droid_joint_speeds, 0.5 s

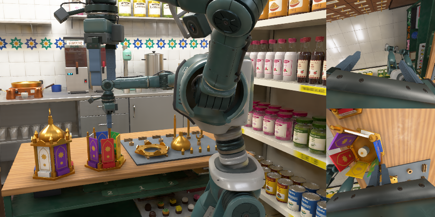R joints 75 60 -76 79 82 -89 -6, 507 -416 176, -1 0 -100, 40 -92 0, 7. L joints 9 124 20 109 133 -102 28, 305 359 484, 0 0 -100, 0 -100 0, 110. Torso joints 440. Base. Camera 127 1002 538, 7 -98 -19, -100 -7 -1

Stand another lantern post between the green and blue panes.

[-0.05, -0.01, -0.01, -0.02, -0.01, 0.06, -0.01, 1.00, 0.00, 0.00, 0.00, 0.00, 0.00, 0.00, 0.00, 0.00, 0.000, 0.000, 0.000, 0.000]
